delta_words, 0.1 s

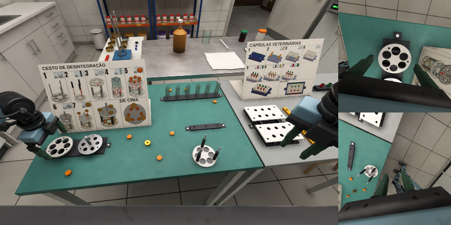R 307 319 180, 0 100 0, 67 0 -74, 34. L -448 506 307, 1 100 1, 0 -1 100, 110. Base. Head 0 47. Camera 560, 0 73 68, 100 0 0

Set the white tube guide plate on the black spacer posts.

R right 0 L down 19 tipaway 0 B500500500
